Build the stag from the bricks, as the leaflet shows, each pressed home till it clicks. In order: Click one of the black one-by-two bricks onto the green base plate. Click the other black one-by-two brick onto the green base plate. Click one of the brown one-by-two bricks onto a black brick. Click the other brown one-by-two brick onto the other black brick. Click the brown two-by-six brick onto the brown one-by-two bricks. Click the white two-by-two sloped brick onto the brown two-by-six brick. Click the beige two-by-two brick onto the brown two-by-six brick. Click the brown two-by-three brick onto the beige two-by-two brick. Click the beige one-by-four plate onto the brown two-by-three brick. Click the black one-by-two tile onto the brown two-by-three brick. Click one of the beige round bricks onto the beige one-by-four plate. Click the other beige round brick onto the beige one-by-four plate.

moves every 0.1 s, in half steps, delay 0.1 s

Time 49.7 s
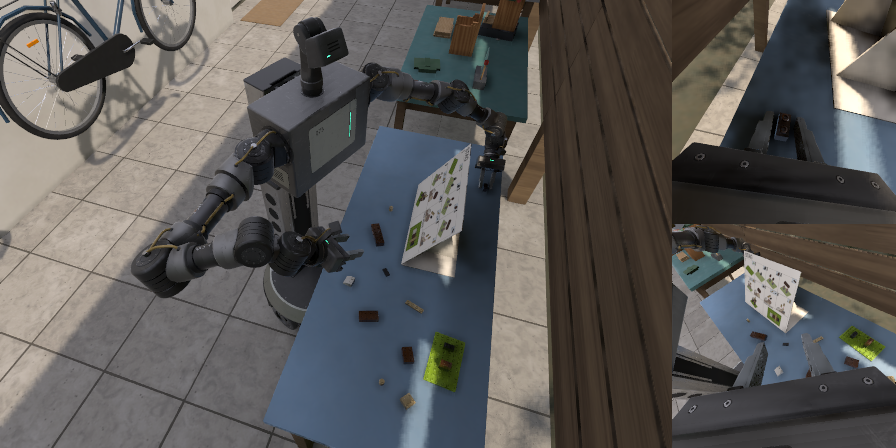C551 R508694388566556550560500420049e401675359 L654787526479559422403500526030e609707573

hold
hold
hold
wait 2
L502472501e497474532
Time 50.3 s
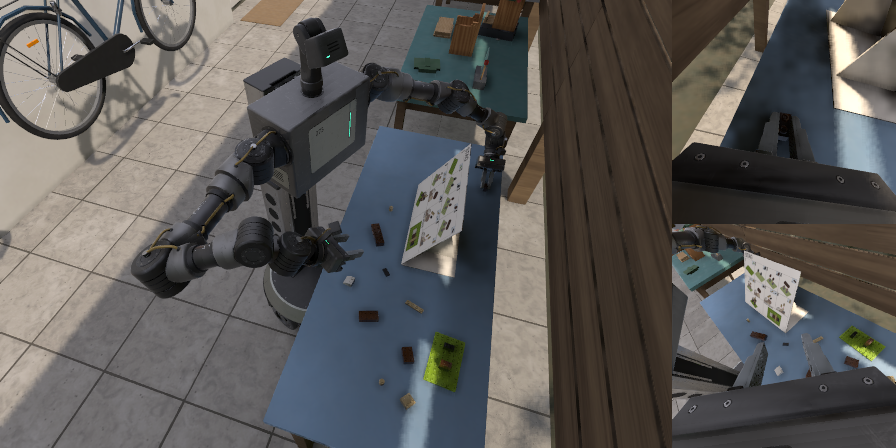C551 R507694388566556550560500420049e401675359 L654787526479559422403500526015e609707573

L502440501e494446560
L501406503500498500500
L497390501500496500500
L498382499500496500500
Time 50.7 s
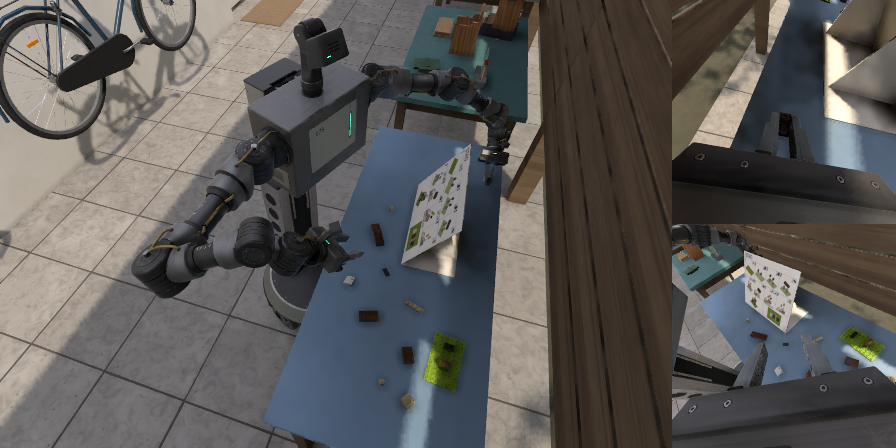C551 R508694388566556550560500420049e401675359 L654775527480559422403500525015e609699582

L501380498500496500500
L501380498
L500380500499498502500
L500380500497498501500
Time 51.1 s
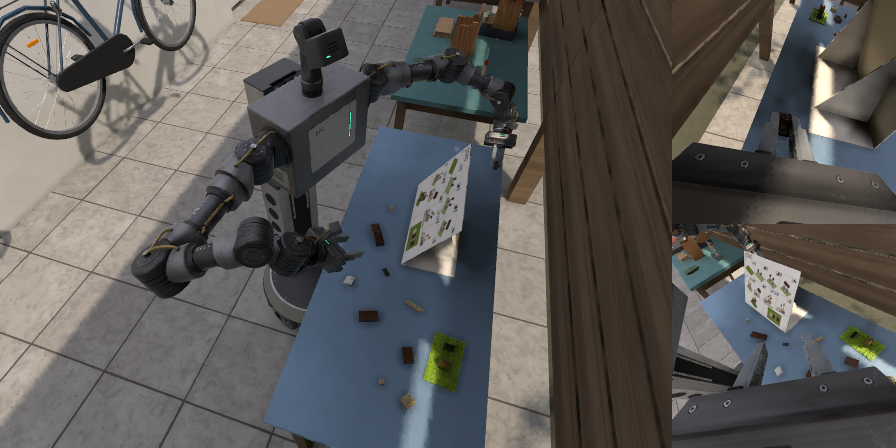C551 R508694388566556550560500420049e401675359 L655749526482559421402500522015e605684594

L498382499499496502500
L497384489500494500500
L491390473500490500500
L484400452500482500500
